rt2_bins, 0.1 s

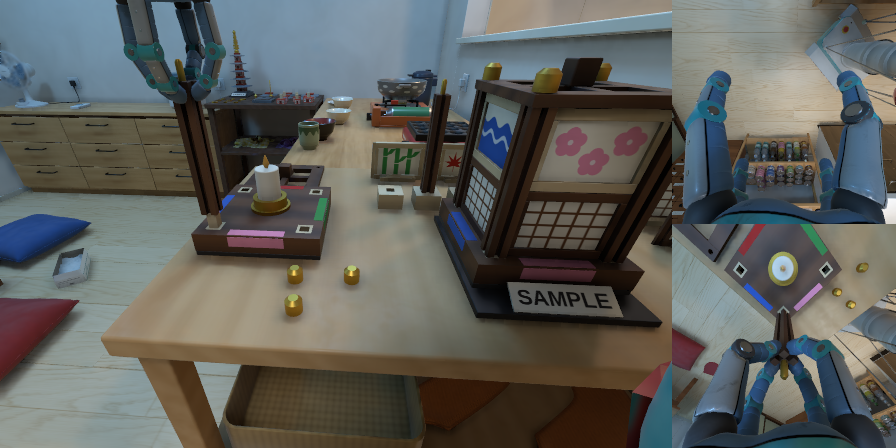R 502 -161 194, 0 -1 -100, -71 71 0, 11, tips 0 -12 122, 12 0 122, 0 12 122, -12 0 122. L 337 381 332, 0 0 -100, 0 -100 0, 126, tips 0 73 123, 73 0 123, 0 -73 123, -73 0 123. Base. Head -41 30. Camera 146 -59 229, 66 -57 -50, -65 -76 0

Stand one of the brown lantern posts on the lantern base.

0 128 128 126 128 128 128 255 128 128 128 128 128 128 128 128 128 128 128 128 128 128 128 128 128 128 0 128 128 128 128 128 128 128 128 128 128 128 128 128 128 128 128 128
